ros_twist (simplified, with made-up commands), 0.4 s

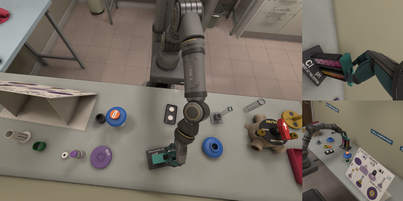R 622 4 141, 16 -55 -82, 96 29 0, 16, tips 14 19 104, 13 56 105, 5 38 53. Base. Camera 645 -67 680, -42 -2 -91, -10 99 3

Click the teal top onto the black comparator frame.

twist: {linear: {x: 0.004, y: 0.000, z: -0.024}, angular: {x: -0.02, y: -0.01, z: 0.07}}
gripper: {position: 0.000}
thumb: {thumb_x: 0.000, thumb_y: 0.000, thumb_z: 0.000}
index: {index_x: 0.000, index_y: 0.000, index_z: 0.000}
middle: {middle_x: 0.000, middle_y: 0.000, middle_z: 0.000}
cmd_vel: {linear: {x: 0.000, y: 0.000}, angular: {z: 0.000}}
